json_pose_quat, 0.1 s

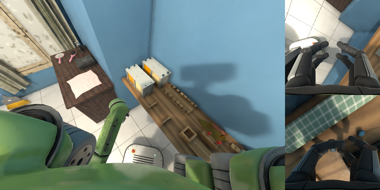R 86 -648 847, 6 -19 -98, -95 -30 0, 12, tips 18 20 119, 18 49 147, -18 21 146, -18 -21 147. L 333 190 885, 22 13 -97, 94 -27 18, 20, tips 19 18 147, 18 -18 147, -18 -18 147, -18 18 146. Base. Camera 100 10 1547, 54 9 -84, 17 -99 0
{"right": {"position": [0.086, -0.648, 0.847], "rotation": [0.060, 0.802, -0.588, 0.083], "gripper": 0.012, "thumb": [0.018, 0.020, 0.119], "index": [0.018, 0.049, 0.147], "middle": [-0.018, 0.021, 0.146], "ring": [-0.018, -0.021, 0.147]}, "left": {"position": [0.333, 0.190, 0.885], "rotation": [0.018, 0.787, 0.603, 0.128], "gripper": 0.020, "thumb": [0.019, 0.018, 0.147], "index": [0.018, -0.018, 0.147], "middle": [-0.018, -0.018, 0.147], "ring": [-0.018, 0.018, 0.146]}, "base": [0.000, 0.000, 0.000]}

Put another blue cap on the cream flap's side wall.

{"right": {"position": [0.086, -0.647, 0.840], "rotation": [0.061, 0.803, -0.588, 0.084], "thumb": [0.018, 0.021, 0.116], "middle": [-0.018, 0.021, 0.147], "ring": [-0.018, -0.022, 0.147]}, "left": {"rotation": [0.019, 0.787, 0.603, 0.127], "gripper": 0.021, "index": [0.018, -0.019, 0.146]}}
